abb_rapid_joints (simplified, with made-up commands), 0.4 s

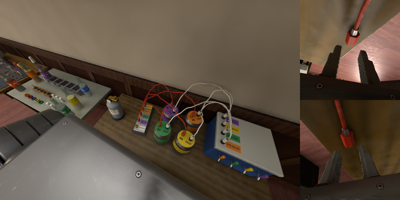R joints 3 36 -84 106 17 -99 -24, 148 -278 770, 0 -47 -88, 100 0 1, 31. L joints -21 39 -48 106 -16 -98 3, 76 376 771, -18 56 -81, -94 -33 -2, 31. Torso joints 919. Base. Camera 117 36 1610, 56 30 -77, 47 -88 0
T_ROB_R: MoveAbsJ [2.5,35.7,-84.0,106.5,17.3,-99.4,-24.0], v10, fine, tool0;
T_ROB_R: g_MoveTo 31.1;
T_ROB_L: MoveAbsJ [-21.0,38.7,-47.9,105.5,-16.3,-98.2,2.6], v10, fine, tool0;
T_ROB_L: g_MoveTo 31.1;
Set_torso [919.4];
Set_base [0.0,0.0,0.0];

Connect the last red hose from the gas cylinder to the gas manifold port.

T_ROB_R: MoveAbsJ [1.9,30.6,-81.9,96.8,13.3,-100.1,-20.6], v100, fine, tool0;
T_ROB_L: MoveAbsJ [-17.0,35.5,-51.1,96.7,-17.2,-97.6,3.4], v100, fine, tool0;
